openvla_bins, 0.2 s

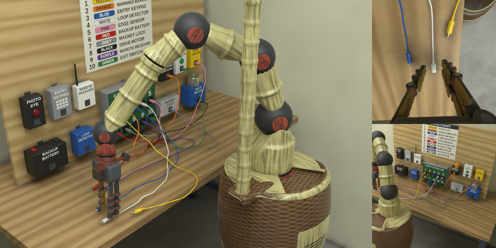R -264 283 1544, -4 92 38, 75 28 -60, 40. Base. Camera 1733, 0 -90 -43

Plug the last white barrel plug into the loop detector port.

129 142 135 128 128 128 45 128 128 128
